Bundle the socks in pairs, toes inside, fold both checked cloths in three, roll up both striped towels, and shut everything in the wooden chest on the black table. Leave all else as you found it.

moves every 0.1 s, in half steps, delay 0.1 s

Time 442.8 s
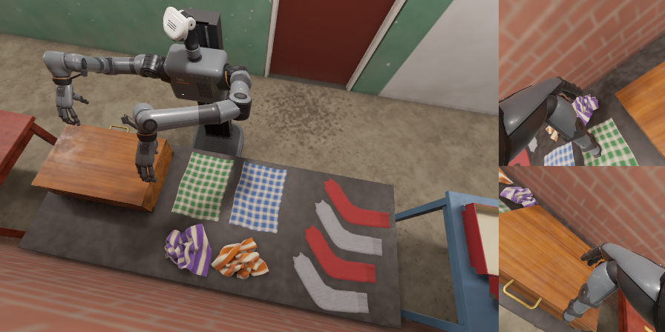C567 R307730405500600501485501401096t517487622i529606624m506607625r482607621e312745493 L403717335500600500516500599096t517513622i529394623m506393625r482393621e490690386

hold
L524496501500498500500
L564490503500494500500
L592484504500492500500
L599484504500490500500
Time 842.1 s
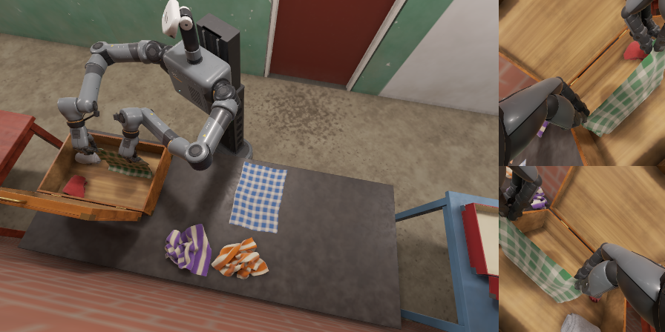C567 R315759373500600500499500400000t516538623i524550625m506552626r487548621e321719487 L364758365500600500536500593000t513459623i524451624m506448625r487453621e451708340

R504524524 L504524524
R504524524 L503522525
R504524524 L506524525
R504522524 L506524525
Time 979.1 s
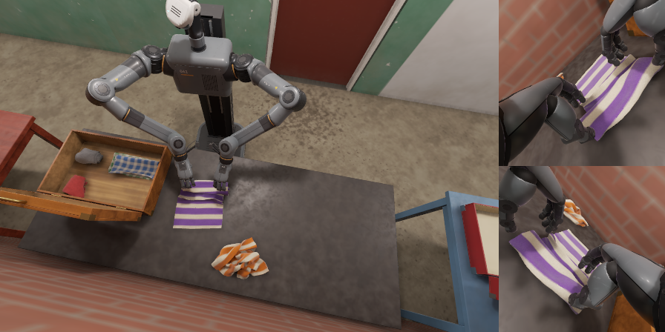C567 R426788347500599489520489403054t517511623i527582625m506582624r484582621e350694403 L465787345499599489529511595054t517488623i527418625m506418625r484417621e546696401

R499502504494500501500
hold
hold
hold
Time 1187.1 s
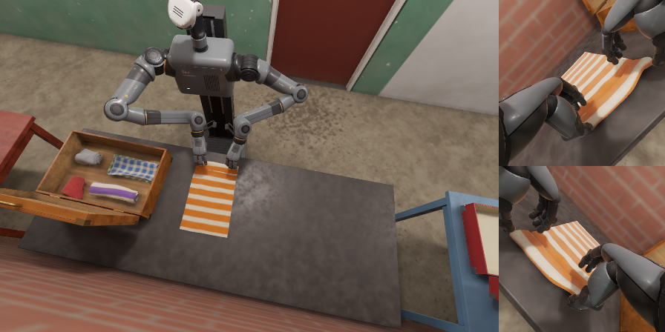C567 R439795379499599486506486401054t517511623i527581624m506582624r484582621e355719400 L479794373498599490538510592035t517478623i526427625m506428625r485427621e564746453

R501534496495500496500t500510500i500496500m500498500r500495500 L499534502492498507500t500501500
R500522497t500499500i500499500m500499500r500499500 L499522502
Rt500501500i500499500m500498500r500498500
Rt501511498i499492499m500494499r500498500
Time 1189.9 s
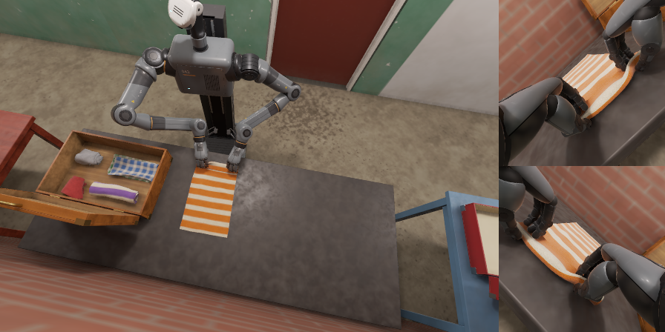C567 R440807376502596472506472404008t517533624i524557626m506558625r486562621e358729401 L477805371489596474536528589012t517469623i525440625m506441625r486440621e558755464

R498508493493502499500t500505500i499492499m500494499r500496500 L501512493493500502500t500496500i499506500m500505500r500505500
Rt500506499i499492498m500493499r500496500 Lt500496500i499506500m500506500r500505500
R498510493499500502500t500501499r500495500 Lt500496500i499507499m500506499r500505500
Ri500496499m500496499r500495500 L501510496t500496500i499507499m500507499r500505500
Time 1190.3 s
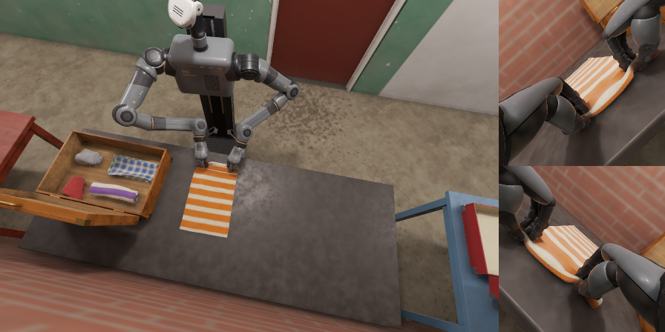C567 R440807375502595469505469405004t517532625i524551625m506554626r487557621e358729401 L477805371488595471536531588003t517465624i524445626m506445626r487446621e557756466

Rt502520494i499490496m500494497r501491500 Lt500495500i499507498m500507499r500506500
Rt504536486i499482492m500490495r501492500 Lt500499500i500505499m500503499
Rt506546476i498474486m500487492 Lt501482494i499512495m500507496
Lt504467485i498522490m500512493
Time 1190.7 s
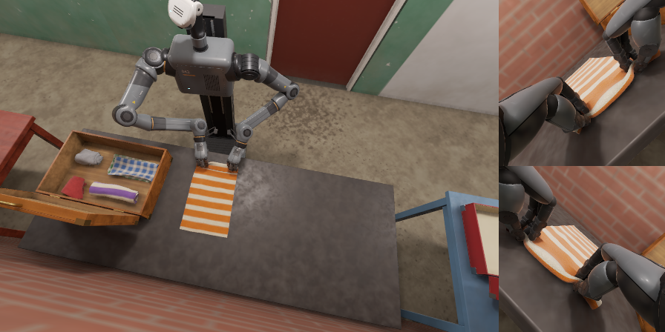C567 R440807375502595469505469405002t517534624i524550625m506553625r487548621e358729401 L477805370488595471536531588001t517465624i524447626m506447626r487452621e557756466

Lt506457477i498528486m500515492
Lm500515492
Rt506543477 Lt506459477
Lt506458476
Li498528485m500516491
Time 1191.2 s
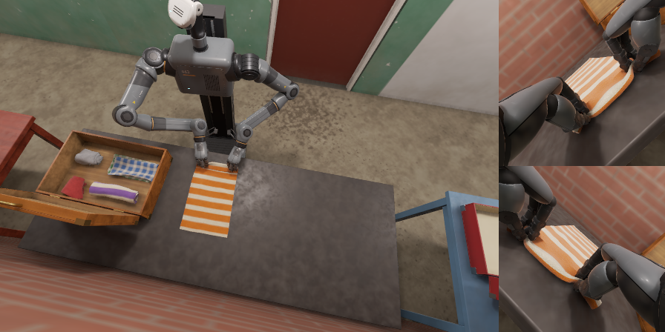C567 R440807375502595469505469405002t517535624i524551625m506554625r487548621e358729401 L477805370488595471536532588000t517463624i524447626m506447626r487452621e557757466

R498506496503500500500 L502508497503498500500
R496498492514500498500e492478497 L502498491514498498500i498529485
R496486489524500499500 L502488488527500496500
R497482485528500497500 L501484483531500494500
R498482483531498494500 L499482482531500494500
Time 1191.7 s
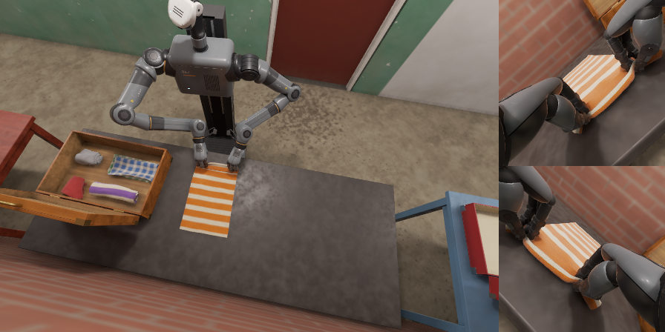C567 R440806374503598480505480402002t517535624i524551625m506554625r487548621e355724401 L477804369490598483536520591000t517463624i524447626m506448625r487452621e560753455

R495484481531498494500 L498482480529500495500e508470422
R493484479529500495500 L497484478531500496500m500515492
R494486475531500496500m500486493e494458498 L497486472532500495500
R494490472531498496500e498456496 L496488469531500494500m500515492
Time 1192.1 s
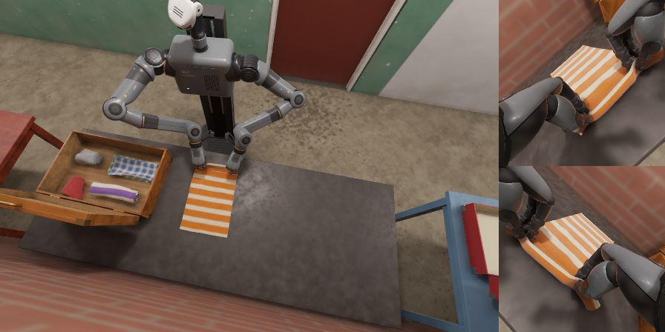C567 R439803371507600503504503400001t517534624i524551625m506553625r487547621e352715401 L477801365493600505536498593000t517464624i524448626m506448625r487452621e561747439

R495492471529498495500 L496492469529500495500
R494492469529500495500 L495494468531500496500t506457476
R494494469531500496500 L495494468529500495500
R494498469531500496500 L495498468531500494500m500515492
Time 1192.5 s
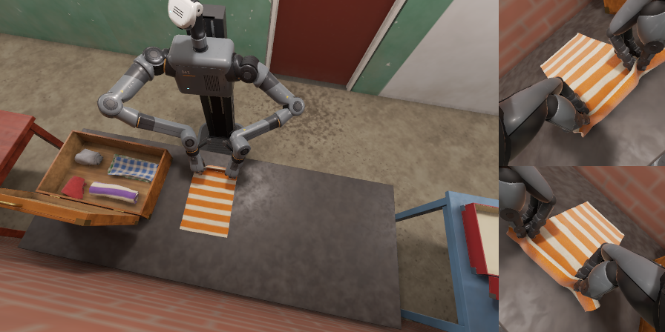C567 R438801365510596525505525403001t517535624i524551625m506553625r487547621e353708400 L476799359497596527536476590000t517464624i524448625m506449625r487452621e556746425

R495502471532500495500 L495502468531500494500
R494504472532500495500 L496504469529500495500
R494506475529500495500 L497506472529500495500
R496508476529500495500 L496508476529500495500
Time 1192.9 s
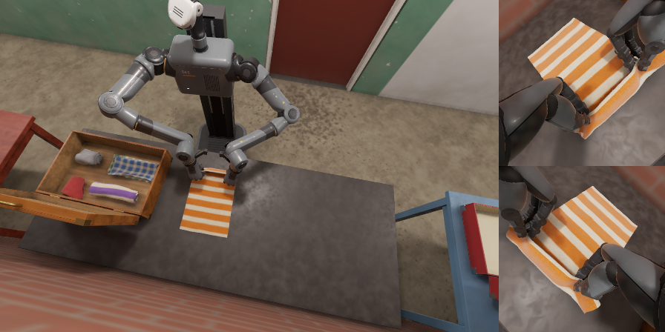C567 R437801359514587547506546412001t517534624i524550625m506552624r487547621e357707398 L476799354500587548534454582000t517465624i524449625m506449625r487452621e548746413

R497512482531500496500e530516485 L496510479529500495500
R497514485531500496500e531518486 L498512483529500495500
R497514488529500495500 L498514486531500494500
R499514492528498494500t507545476 L499514492528500494500
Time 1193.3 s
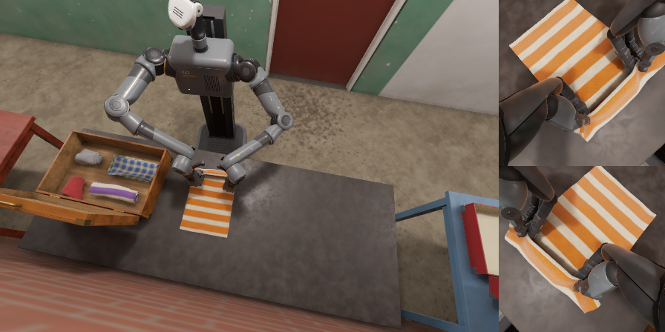C567 R436803356517575565508564424002t517533624i524550625m506553625r487547621e363711395 L475801350503574567533436569000t517465624i524449625m506450625r487452621e538746404

R498510499518498497500 L500510497517500498500
hold
Ri498474486
hold
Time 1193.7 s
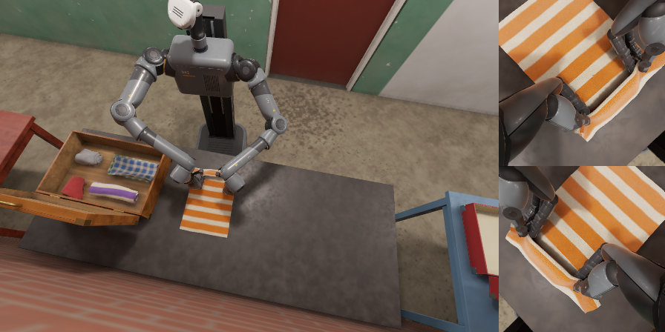C567 R436804355518567572510572431001t517534624i524550625m506552625r487547621e366714394 L475803349504567575532428562000t517465624i524449625m506450625r487452621e535746402

hold
R498502499
hold
L500500500
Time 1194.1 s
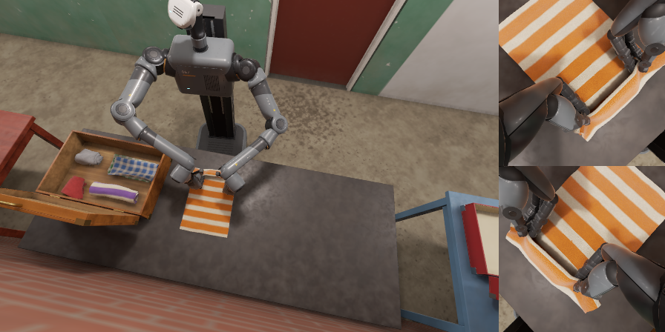C567 R436804355518567572510572431001t517533624i524550625m506552625r487547621e366714394 L475803349504567574532429563000t517465624i524449625m506450625r487452621e535746402

hold
R500498500t506541479i498477488m500489494r500502500 Lt505459479i498524488m500512493r500499500
R498496499t503523491i499493496m500500498r499509501 L501496498t502478491i500506497m500499497r499491501
R500494497t500498499i501514500m500513500r498519501 L500494497t500504499i501486501m500489499r498481501
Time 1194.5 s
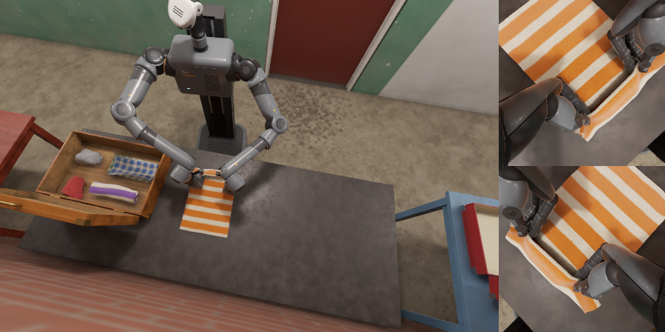C567 R436804355518567572510572431002t517533624i524550625m506553625r487548621e366714394 L475803349504567574532429563000t517465624i524449625m506450625r487452621e535746402

R500492497t500486500i502522500m500514500r498521500 L500492497t500515500i502483500m500482500r498479500
R500492497t500483500i502521500m500518500 L500492497t500518500i502478499m500483500r499486499
R500490497i501515499r499510499 L498488496t500514500i501485499m500485500r499491499
R499488494t500495499i500505499m500507500 L499488494t500505499i501493499m500493500r499493499
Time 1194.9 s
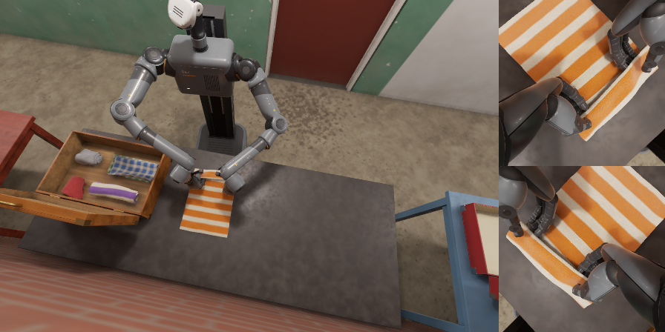C567 R436802355518567572510572431032t517522624i526571625m506570624r485569621e366713394 L475801349504567574532429563030t517478624i526430625m506432624r485431621e535745401

R499486492t500500499 L498488493i500499500r500496500
R499488492t500501500i500499500 L498488493t500499500i500501500
R499488494m500499500 L498488493
R500486497496500502500 L499486494496502499500
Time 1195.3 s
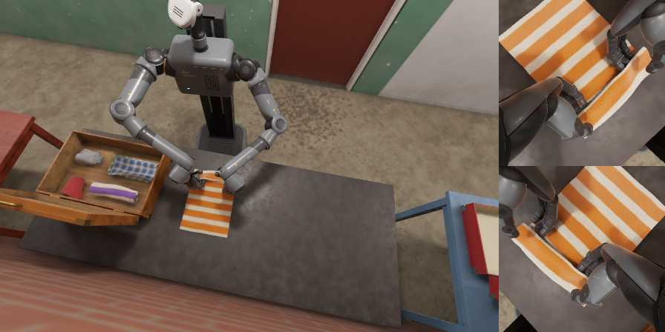C567 R436800353518567572510572431038t517520623i526574624m506574624r485573621e366713394 L474798347504567574532429562037t517480623i526427625m506427625r485426621e534744400

R500482497486498504500 L500482497486504499500
R500480500479496507500 L500478500477506500500
R502478501475496509500 L500478503476506501500
R500480503475496509500e488460506 L500480503476506501500
